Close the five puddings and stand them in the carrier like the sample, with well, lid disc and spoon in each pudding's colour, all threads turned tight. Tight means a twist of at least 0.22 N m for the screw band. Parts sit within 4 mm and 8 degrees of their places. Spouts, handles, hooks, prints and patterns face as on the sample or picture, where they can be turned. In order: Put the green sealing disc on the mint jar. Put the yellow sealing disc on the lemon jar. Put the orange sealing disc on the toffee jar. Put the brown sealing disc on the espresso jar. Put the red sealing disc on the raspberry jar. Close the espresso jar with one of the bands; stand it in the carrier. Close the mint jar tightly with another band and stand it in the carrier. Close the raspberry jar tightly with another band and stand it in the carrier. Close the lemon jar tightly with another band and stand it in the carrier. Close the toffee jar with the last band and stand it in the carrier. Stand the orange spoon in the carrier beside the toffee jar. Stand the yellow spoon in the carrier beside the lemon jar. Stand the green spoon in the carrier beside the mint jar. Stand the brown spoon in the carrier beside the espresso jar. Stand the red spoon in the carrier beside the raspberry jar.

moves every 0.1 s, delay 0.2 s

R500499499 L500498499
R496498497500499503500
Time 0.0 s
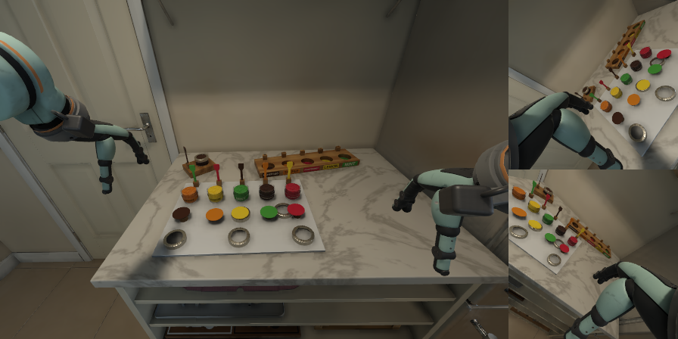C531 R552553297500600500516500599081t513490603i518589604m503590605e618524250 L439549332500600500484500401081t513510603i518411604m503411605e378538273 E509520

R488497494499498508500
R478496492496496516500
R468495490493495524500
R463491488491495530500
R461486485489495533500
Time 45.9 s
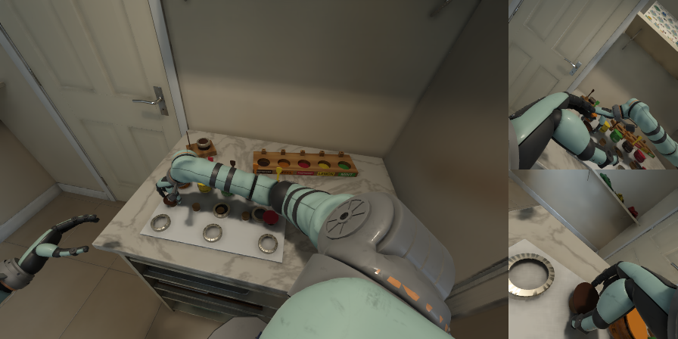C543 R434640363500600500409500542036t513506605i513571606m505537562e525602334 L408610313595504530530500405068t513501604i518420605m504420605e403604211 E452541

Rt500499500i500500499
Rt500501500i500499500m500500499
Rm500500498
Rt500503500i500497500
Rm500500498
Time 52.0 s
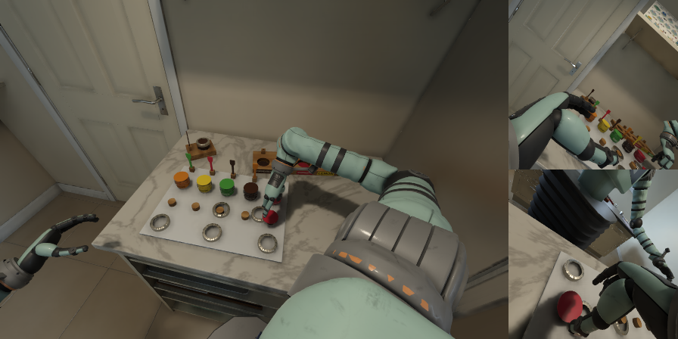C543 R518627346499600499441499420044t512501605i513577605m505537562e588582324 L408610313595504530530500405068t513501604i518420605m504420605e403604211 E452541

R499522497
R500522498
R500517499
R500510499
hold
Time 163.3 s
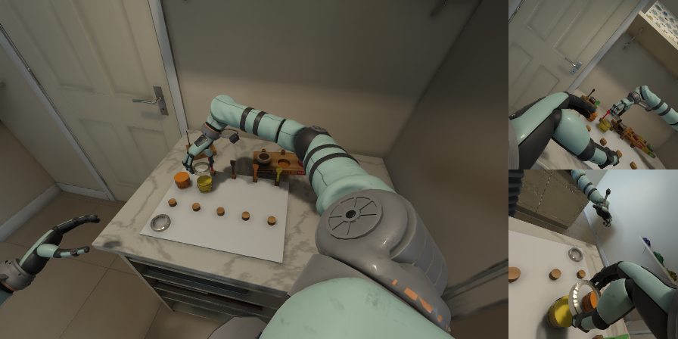C543 R460617378500600500413500451052t513507605i518572605m503571605e538572349 L408610312595504530530500405068t513501604i518420606m503420605e405605210 E452541

hold
hold
hold
hold
R500498498
hold
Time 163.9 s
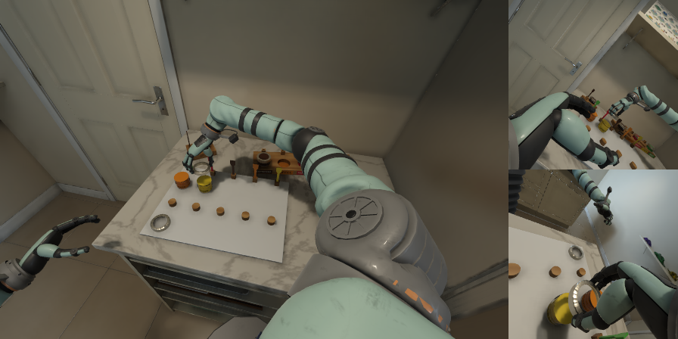C543 R460617379500600500413500451052t513507605i518572605m503571605e537572350 L408610312595504530530500405068t513501604i518420606m503420605e405605211 E452541

hold
R499506499500500497500
R498515499499499495500
R498519498499499493500
R498518498500500493500
R498515499500501494500
R499511499500500496500
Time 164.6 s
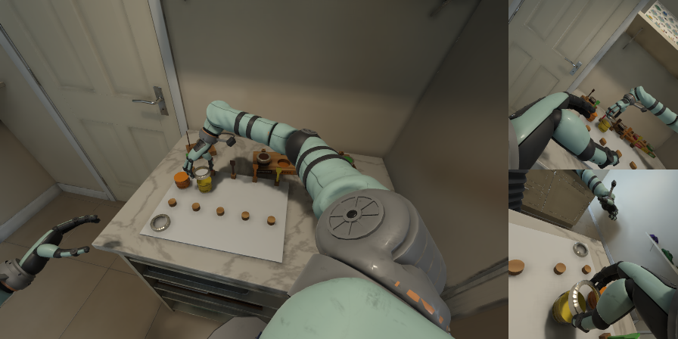C543 R459623379507600499414506450052t513507605i518572605m503571605e533574349 L408610312595504530530500405068t513501604i518420606m503420605e405605211 E452541

R500507498500500498500
R501504498
R502501498
R503500498
R504500499501500504500
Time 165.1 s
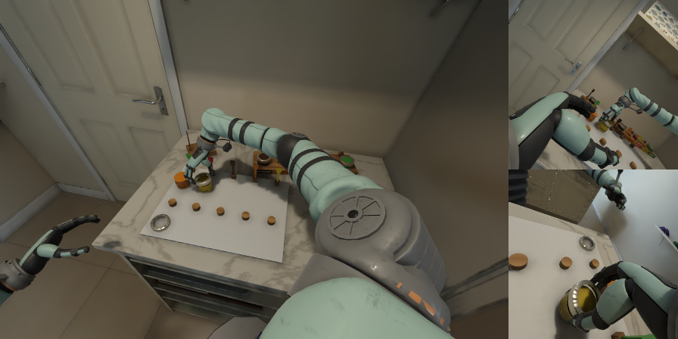C543 R459630379514599498414511451052t513507605i518572605m503571605e528576348 L408610312595504530530500405068t513501604i518420606m503420605e405605211 E452541

R503501499501500507500
R502502498501500509500
R502503498501500509500
hold
hold
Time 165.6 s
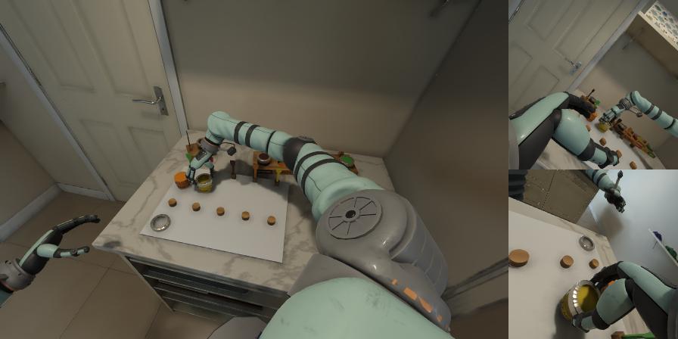C543 R460632379503600500413502451052t513507604i518572605m503571605e535579347 L408610312595504530530500405068t513501604i518420606m503420605e405605211 E452541

hold
R500501499t500520498i499487499m502493499
R500501499500502500500t501522497i499486499
R500501499500514500500t501523497i499485499
R500501499500527500500m501493499
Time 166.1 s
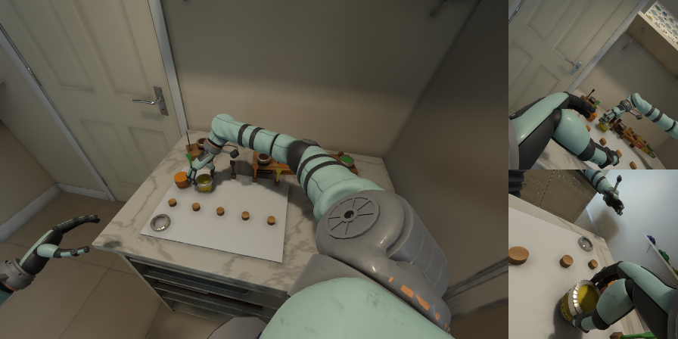C543 R460632379500600500413500451052t513507604i518571605m503571605e535580348 L408610313595504530530500405068t513501604i518420606m503420605e405605211 E452541

R501501499500538500500
R501501499500545500500
R501502499500547500500
R501502498500547500500
R500502498500547500500
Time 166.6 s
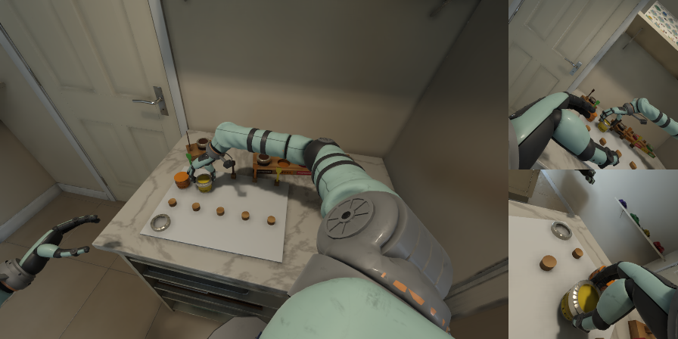C543 R460632379501600500400501503052t512507604i518571605m504571605e547577347 L408610313595504530530500405068t513501604i518420606m503420605e405605211 E452541

R500502499500548501500
R500501499500548501500t504523497m500492499
R500501500500548500500
R500502500500548499500
R500501499501548499500
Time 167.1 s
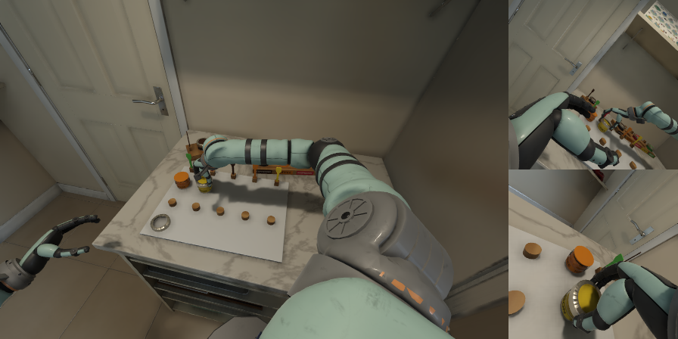C543 R460632379500600499439500579052t511507604i518571605m504571605e547579347 L408610313595504530530500405068t513501604i518420606m503420605e404605212 E452541

R500501499501548499500
R501501499500547500500
R501501499500540500500
R500501499501531499500e470504493
R500501498501517499500
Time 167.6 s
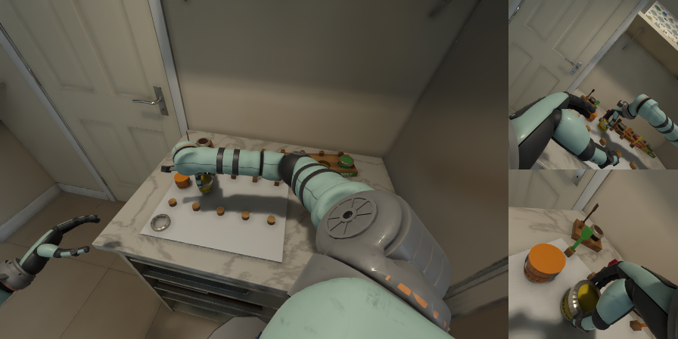C543 R460632379499600499524501597052t513507604i518571605m503571605e529587344 L408610313595503530530500405068t513501604i518420606m503420605e405605211 E452541

hold
R501501499
hold
R501499499
R501492499
